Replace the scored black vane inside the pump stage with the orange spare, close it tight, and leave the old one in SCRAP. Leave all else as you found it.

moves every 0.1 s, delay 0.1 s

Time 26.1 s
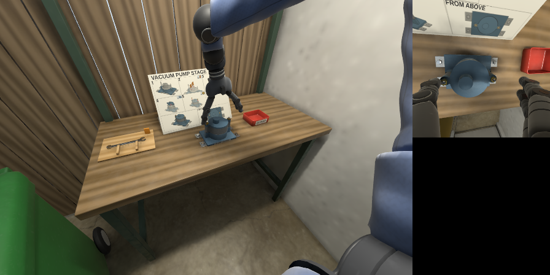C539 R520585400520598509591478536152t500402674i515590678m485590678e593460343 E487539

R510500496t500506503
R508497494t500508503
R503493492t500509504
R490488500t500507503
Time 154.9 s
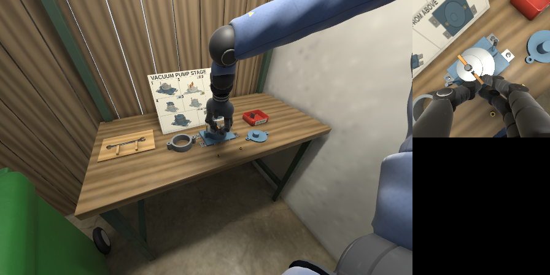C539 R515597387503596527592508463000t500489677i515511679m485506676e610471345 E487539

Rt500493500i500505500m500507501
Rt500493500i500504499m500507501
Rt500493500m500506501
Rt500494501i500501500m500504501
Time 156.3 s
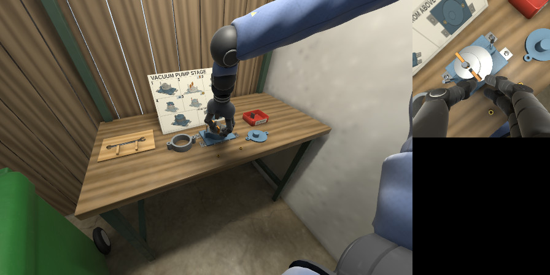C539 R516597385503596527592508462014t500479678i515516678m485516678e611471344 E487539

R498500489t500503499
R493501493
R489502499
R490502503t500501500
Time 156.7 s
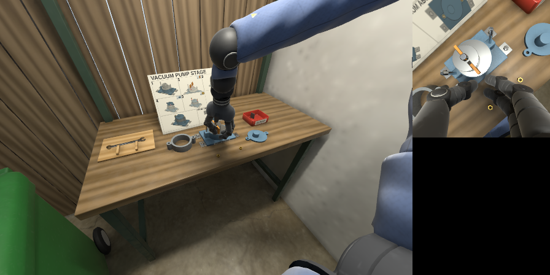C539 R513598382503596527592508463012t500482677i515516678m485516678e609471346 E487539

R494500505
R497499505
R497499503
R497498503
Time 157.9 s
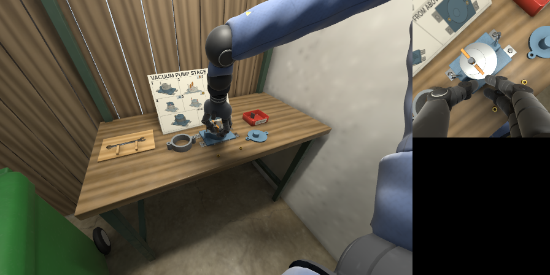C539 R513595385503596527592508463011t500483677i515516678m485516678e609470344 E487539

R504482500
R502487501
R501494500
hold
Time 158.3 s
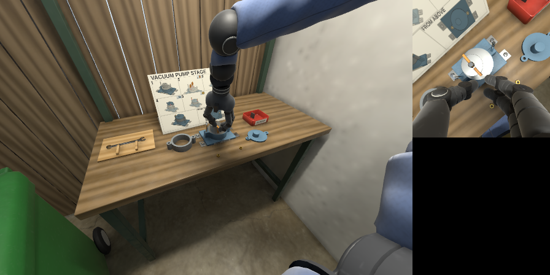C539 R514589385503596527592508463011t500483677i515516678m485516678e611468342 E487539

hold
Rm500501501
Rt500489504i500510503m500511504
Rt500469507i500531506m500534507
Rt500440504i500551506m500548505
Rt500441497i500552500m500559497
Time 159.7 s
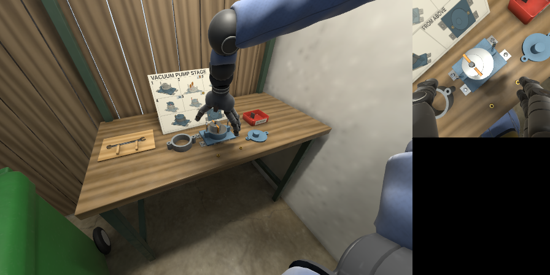C539 R514589386503596527593507463152t500392667i515590678m485590678e611467341 E487539

R492479496499504501500t500528508i500489500m500488500
R480487497497510502500t500517503i500490499m500489499
R471496498495514502500i500489500m500488500e471495511
R468498498495516502500t500506501i500489500m500495500
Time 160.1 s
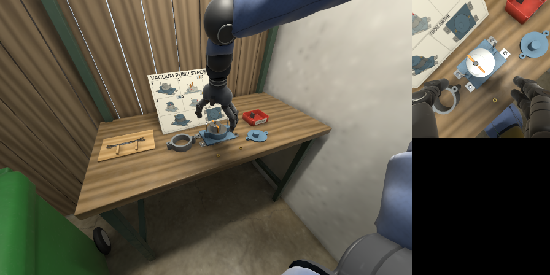C539 R508583385504597524588508453128t500424676i515575678m485573678e603464343 E487539

R467498497495516503500t500505500i500495500m500494500
R468498496494516503500t500506500i500496500m500497500
R469498496494516503500t500497500i500499500
R467499496495516503500t500501501i500494500m500495501e475505513
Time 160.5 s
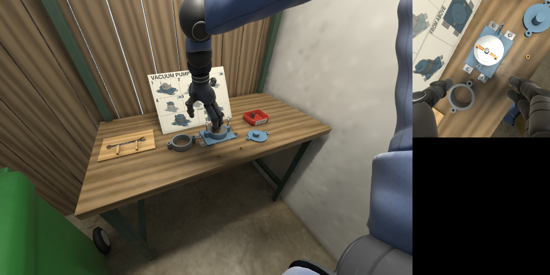C539 R494583384505599514573506432114t500430677i515567678m485566678e591465348 E487539

R467499497495516503500t500503500i500499500m500499500e476506512
R467498497495516503500i500498500m500497500e478508513
R469500497495516503500i500502500m500502500e481511514
R472503497494516503500e485513514
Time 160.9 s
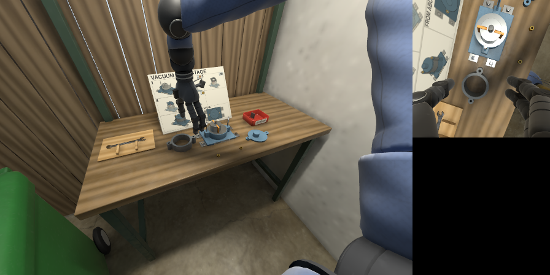C539 R481583382503600507556504417110t500432677i515564678m485564678e582466352 E487539

R477512497495513503500m500502500
R485525498498507502500
R492531498
R497525499
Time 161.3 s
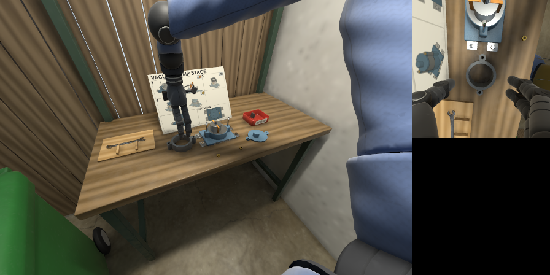C539 R472589382501600500539500408110t500433677i515565678m485565678e575472359 E487539

R499514499
R500505498
hold
hold
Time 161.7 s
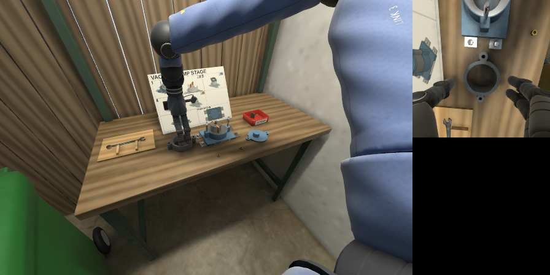C539 R471597381500600500539500408110t500433677i515565678m485566678e574477362 E487539

hold
R499509499e499504503
R500519499
R500521499
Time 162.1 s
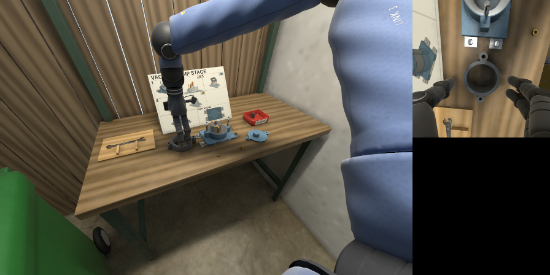C539 R471600382500600500539500408110t500433677i515565678m485566678e573479363 E487539

R499517499
R499514499
R499512499
R500507499
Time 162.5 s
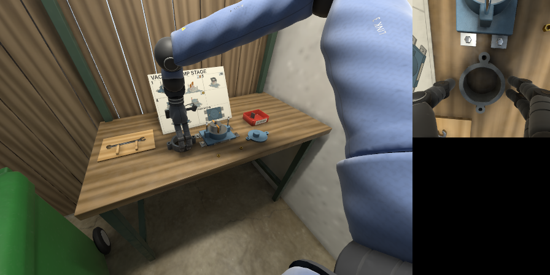C539 R471608382500600500539500408110t500433677i515565678m485566678e573483366 E487539

hold
hold
R499498498
hold
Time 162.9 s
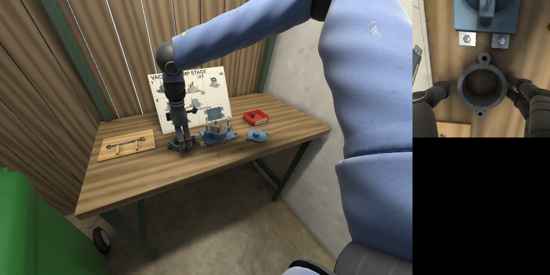C539 R471609382500600500539500408110t500433677i515565678m485566678e573483366 E487539

hold
Rt500506500i500496500m500496500
hold
Ri500496500m500496500
Ri500495500m500495500
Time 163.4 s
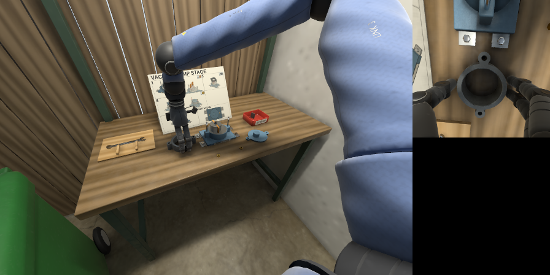C539 R471609382500600500539500408102t500438677i515562678m485562678e573483366 E487539

hold
Rt500501500i500495500m500495500
Rt500502500i500495500m500495500
Rt500503500i500495500m500495500
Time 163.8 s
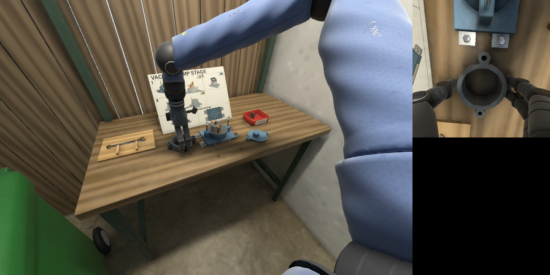C539 R471609381500600500539500408097t500439677i515558678m485558678e573483366 E487539

Rt500504500i500501500m500501500
Ri500501500m500501500
Ri500496500m500496500
Rt500511500i500488500m500488500
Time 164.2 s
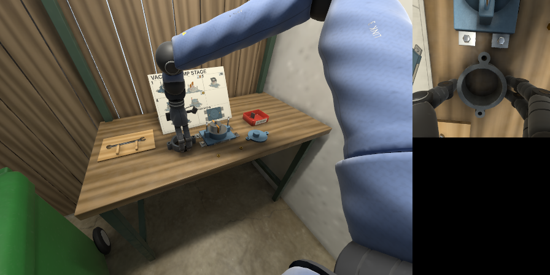C539 R471609382500600500539500408094t500442677i515558678m485558678e573483366 E487539

Rt500520499i500481499m500481499
Rt500523498i500480499m500480499
Rt500524497i500480498m500479498
Ri500480498
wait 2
R499488499
R499477499
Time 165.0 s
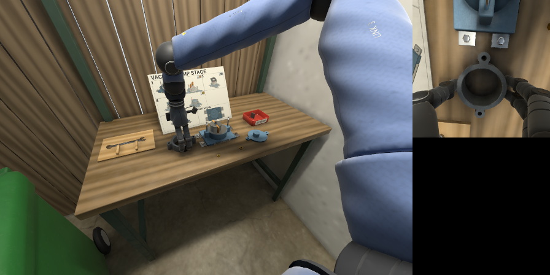C539 R471609381500600500539500408090t500443677i515555678m485556678e573483366 E487539

R499464499e505481488
R499454499e505477485
R499448499e505477483
R501450500e506478483
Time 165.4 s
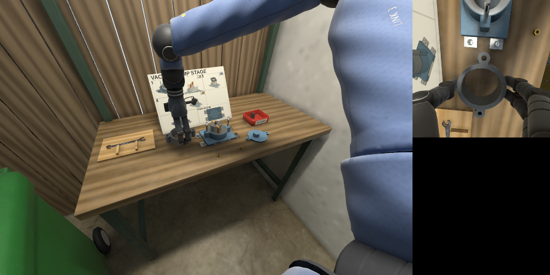C539 R471593381500600500539500408090t500443677i515555678m485556678e575473359 E487539

R512457504e513482484
R524466510e523487486
R535481515e530496490
R542492517e533502492
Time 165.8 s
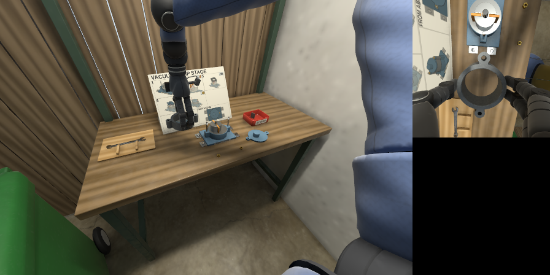C539 R479577385500600500539500408090t500443677i515555678m485555678e585468353 E487539

R544498517e534505493
R543497517e532505493
R542496517e531505492
R541497517e529505491
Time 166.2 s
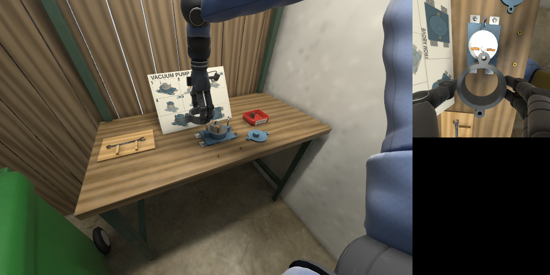C539 R498577393500600500539500408090t500443677i515555678m485555678e600470349 E487539

R538499515e526506493
R531502512e520507496
R517507507e511507500
R504510501e503507504
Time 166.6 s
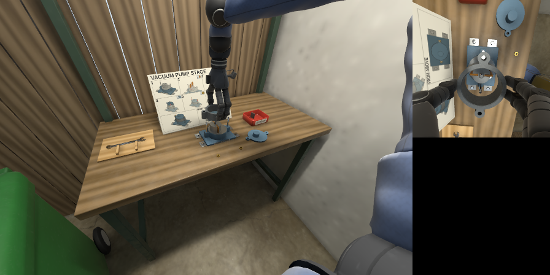C539 R514579400500600500539500408090t500443677i515555678m485555678e609473346 E487539

R498506499e500505504
Re500502502
hold
hold
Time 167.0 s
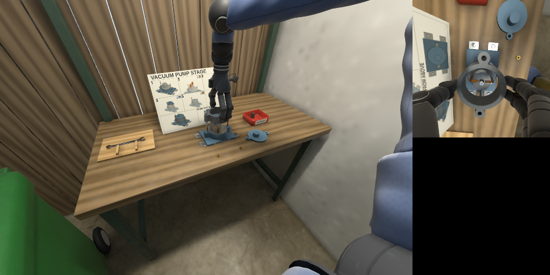C539 R514582400500600500539500408090t500443677i515555678m485555678e609473347 E487539

hold
R500497498
R500498497500500501500
R499499498
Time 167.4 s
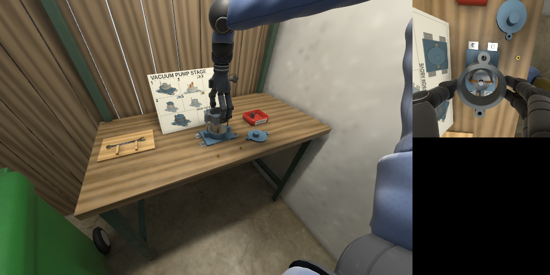C539 R514583400500600500539500408090t500443677i515555678m485555678e610474347 E487539

R499499499
R499499499
R499499498
R499499498
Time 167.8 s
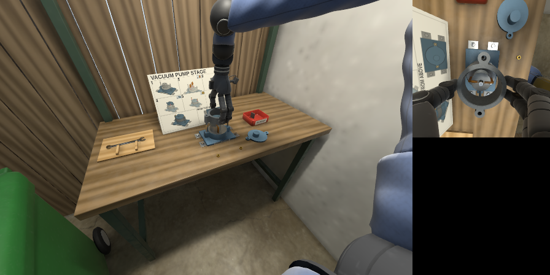C539 R514584400499600500539500408090t500443677i515555678m485555678e610475348 E487539

R499500499
R499500499
R499501499
R499501498
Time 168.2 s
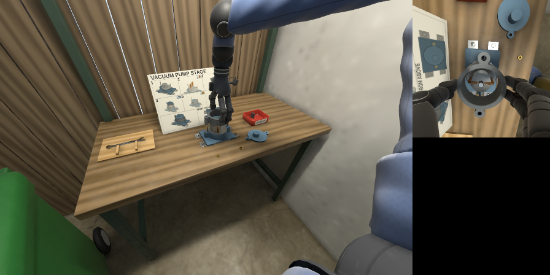C539 R514586400499600500539500408090t500443677i515555678m485555678e610476348 E487539

R500501498
R500501499
R499502499
R499502498
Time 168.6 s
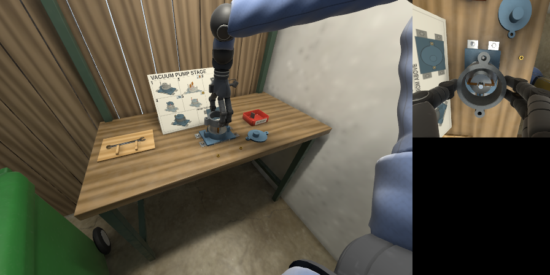C539 R514588400499600500539500408090t500443677i515555678m485555678e610477349 E487539

R499501498
R499501499
R499501499
R500501498e500502501
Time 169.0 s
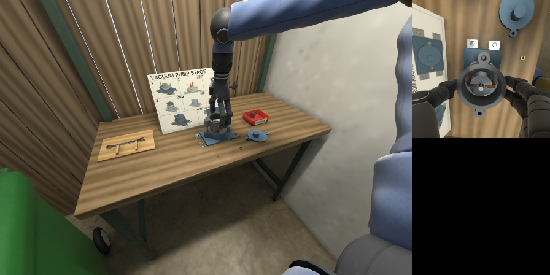C539 R514590400499600500539500408090t500443677i515555678m485555678e610478350 E487539

R500501498e500502501
R499501499e500503502
R499502499e500504503
R499502499e501504503
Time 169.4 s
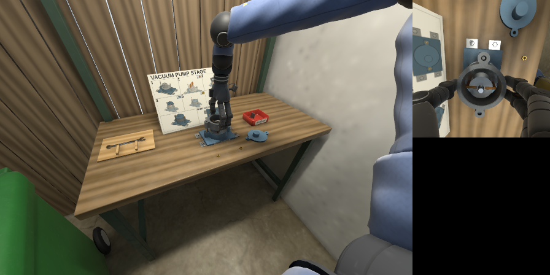C539 R514592400499600500539500408090t500443677i515555678m485555678e610479351 E487539

R499501498e501504502
R500501498e501504502
R500502499e501504503
R499502499e500504503
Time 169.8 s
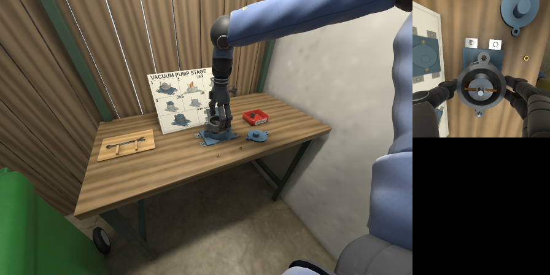C539 R514595400499600500539500408090t500443677i515555678m485555678e610480351 E487539

R499502499e500504502
R499501499e501504502
R499501499e501504503
R500501498e501504502
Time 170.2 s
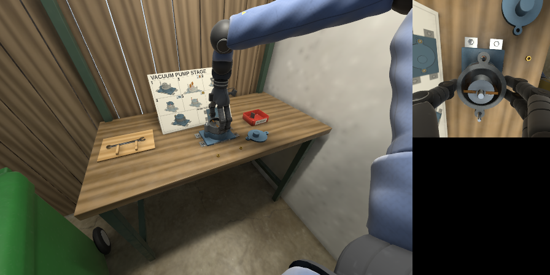C539 R514597400499600500539500408090t500443677i515555678m485555678e610481352 E487539

R500501498e501504502
R499496499
hold
hold
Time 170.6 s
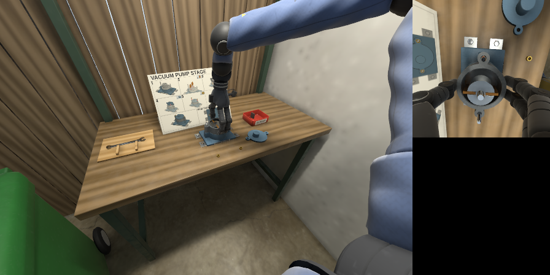C539 R514598400499600500539500408090t500443677i515555678m485555678e610481353 E487539

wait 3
Rt500523498i500482499m500482499
R499499499t500511500i500491500m500491500
Rt500499500i500501500m500501500
Rt500498500i500501500m500501500
Rt500497500i500503500m500503500
Rt500497500i500503500m500503500
Rt500492500i500509500m500509500
Rt500494500m500507500
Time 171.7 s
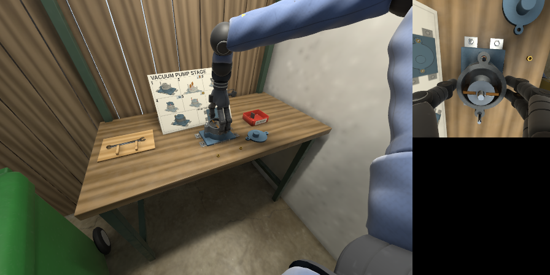C539 R514598400499600500539500408101t500437677i515560678m485560678e610482353 E487539

R500498498i500505500
hold
hold
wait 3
R499488499t500509500i500495500m500496500
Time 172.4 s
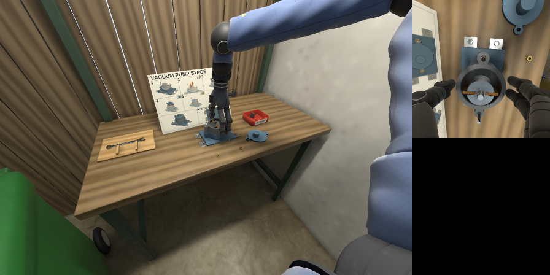C539 R514598400499600500539500408109t500433677i515565678m485565678e610482353 E487539

R500476499t500516500i500489500m500489500
R504466498500499500500t500513500i500488500m500489500
R508465498500496500500t500506500i500488500m500489500e506485485
R515475498500491500500t500502500i500488497m500488497
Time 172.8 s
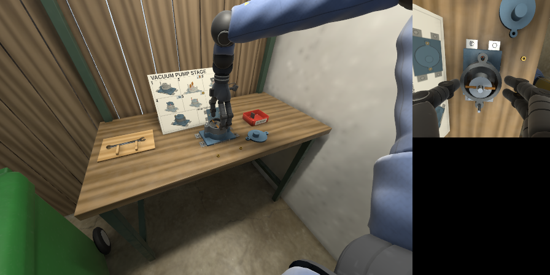C539 R516587400499600500541500409085t500447677i515555678m485555678e612476347 E487539

R521488497500486499500t500502500i500488492m500488493
R525496498500483499500t500504500i500488487m500488488
R526498498501483500500t500510491i500488485m500488485
R528499497501483500500t500512487i500496493m500496493
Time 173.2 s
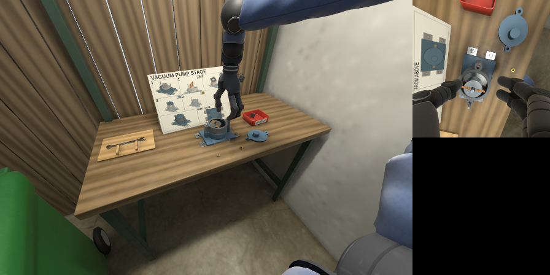C539 R526582399499600500560500420066t500450677i515538668m485539669e621475342 E487539

R528498496500483499500t500512484i500497495m500497494e519501488
R527498496500483499500t500509492i500500499m500500499e517500487
R527499497500483499500t500507502i500496498m500495498e519503488
R528499497500483499500t500497503i500499499m500498499e520504488
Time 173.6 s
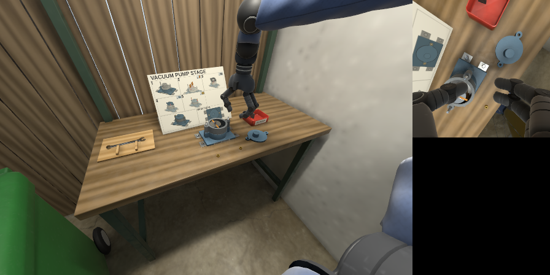C539 R538582398499600500579501438047t500465661i515534661m485534661e629476336 E487539

R528499497501484499500t500498496e520504487
R528498497501484499500t500499494m500500499e519505487
R527498497500483500500t500502498i500498499m500498499e518506488
R526500497500483499500t500505501i500494498m500495498
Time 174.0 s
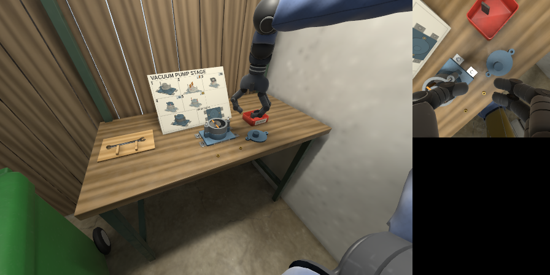C539 R551582397499600500592501461045t500464659i515533660m485532660e638477329 E487539

R524504497501484499500t500499501i500499500m500500499
R520515498500487499500t500500498i500502500m500502500
R516525498500491499500m500503501
R509533498e509517505
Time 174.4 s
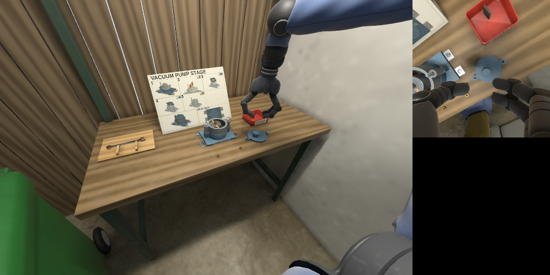C539 R562588397500600500598500482043t500466659i515531660m485531659e644483327 E487539

R503535499e505516508
R499528499e503514508
R499518498e504511505
R499508498
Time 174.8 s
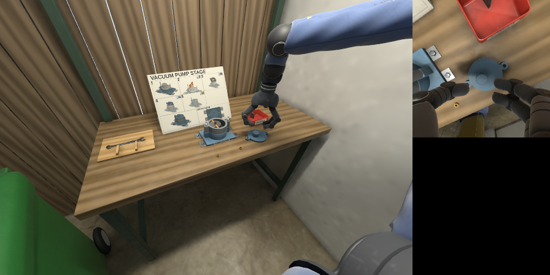C539 R563601397500600500599500484044t500466658i515532660m485532660e645487330 E487539

hold
hold
hold
R499508500e506515505
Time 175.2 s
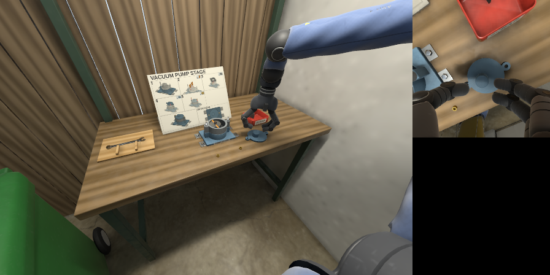C539 R563603397500600500599500484044t500466658i515532660m485532660e645488330 E487539

R499516500e509526510
R500518500
R500514500
R499512499
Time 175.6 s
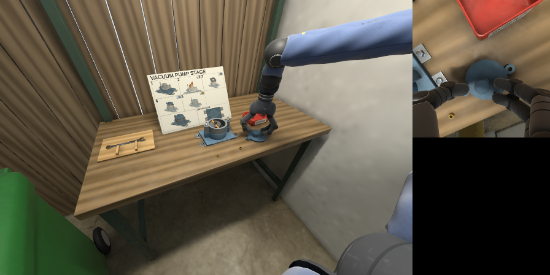C539 R563611397500600500599500484044t500466658i515532660m485532660e647495334 E487539

R499510498
R499505498
hold
hold
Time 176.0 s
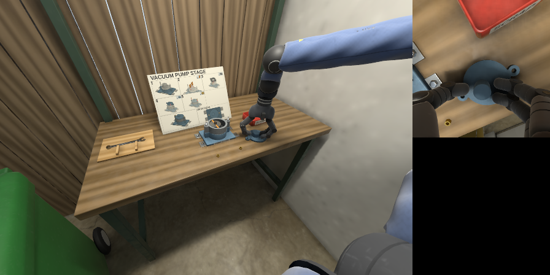C539 R563614397500600500599500484044t500466658i515532660m485532660e647497335 E487539

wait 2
Rt500507500i500495500m500495500
hold
Rm500495500
Rt500503500i500496500m500495500
Ri500496500m500495500
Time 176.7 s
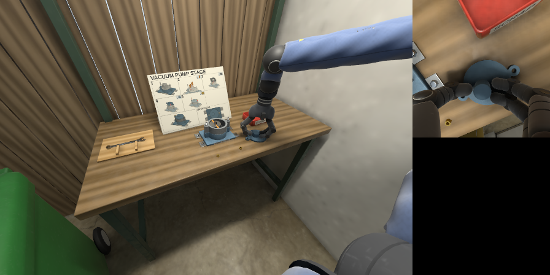C539 R563614397500600500599500484032t500473658i515528660m485527660e647497335 E487539

Rt500502500i500496500m500495500
Rt500502500i500496500m500495500
Rt500503500i500496500m500495500
Rt500503500i500496501m500499500
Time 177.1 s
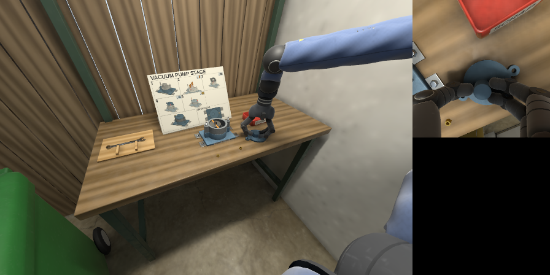C539 R563614397500600500599500484024t500476659i515522660m485522660e647497335 E487539

R499499499t500499500i500496501m500501500
Rt500502498i500499499m500497498
Rt500506497i500495497m500492497
Rt500511494i500491495m500489495
Rt500508497i500493497m500492497
Rm500492497
hold
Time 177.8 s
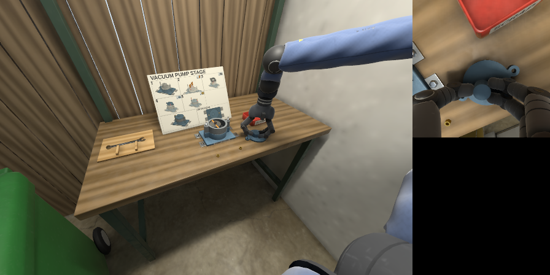C539 R563614397500600500599500484022t500477658i515521660m485521660e647497335 E487539

hold
R499488499i500493496
R499475499
R499462499t500509495i500492495m500490495e502487489
R499454499t500510495i500491495m500490495e500482488
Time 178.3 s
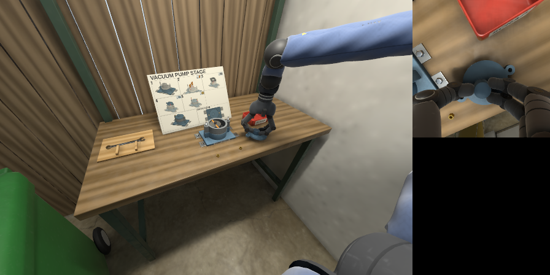C539 R563605397500600500599500484022t500477658i515521660m485520660e647493332 E487539

R499447499500500500500t500511494i500490495m500489494e498480488
R496447499e494479490
R481458500e483478500
R465471501500500499500e472478511
